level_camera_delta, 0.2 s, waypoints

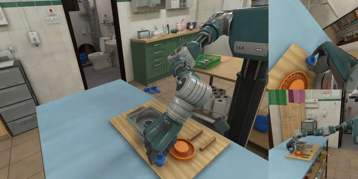R 42 389 310, -9 98 15, -83 1 -56, 18, tips 15 24 124, 15 70 125, 6 44 71, -10 40 63, -21 40 57. Base. Camera 434, -4 45 89, 100 9 0

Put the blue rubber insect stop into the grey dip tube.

R500485500500500500485t500509498i501493498m500500498r500500498l500501498
